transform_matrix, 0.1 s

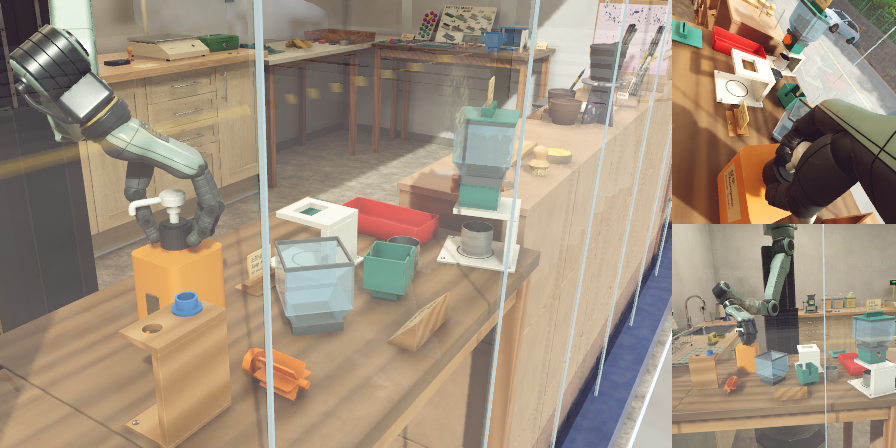R 483 -298 148, 0 0 -100, 79 61 0, 36, tips 19 29 148, 28 84 150, 4 84 150, -16 78 146. Camera 1003 -984 490, -35 86 -37, 92 38 1
matrix: -0.615 0.789 0.005 0.483 0.789 0.615 0.002 -0.298 -0.002 0.005 -1.000 0.148; gripper: 0.036; thumb: 0.019 0.029 0.148; index: 0.028 0.084 0.150; middle: 0.004 0.084 0.150; ring: -0.016 0.078 0.146

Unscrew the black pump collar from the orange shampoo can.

matrix: -0.611 0.792 0.003 0.483 0.792 0.611 0.002 -0.297 0.000 0.003 -1.000 0.147; ring: -0.016 0.079 0.146
